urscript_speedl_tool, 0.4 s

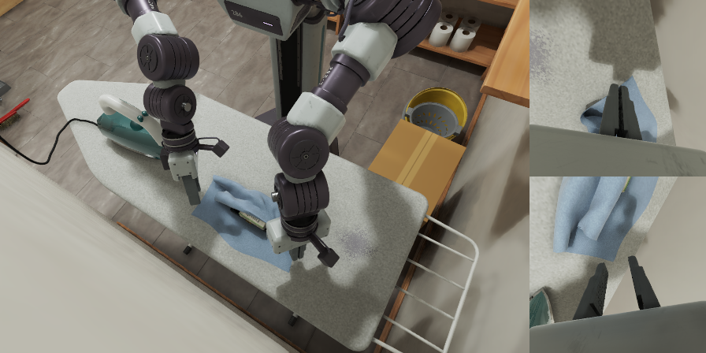R -215 624 291, -1 90 -43, 20 -42 -89, 35. L 4 663 162, -5 98 -21, -93 -12 -35, 2. Camera 1567, -8 88 47, 100 9 0

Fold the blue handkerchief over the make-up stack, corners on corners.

speedl(in_tool([0.000, 0.000, 0.000, 0.00, 0.00, 0.00]), a=5) # right
rq_move(170) # right
speedl(in_tool([-0.002, 0.001, 0.035, -0.02, 0.05, 0.37]), a=5) # left
rq_move(241) # left
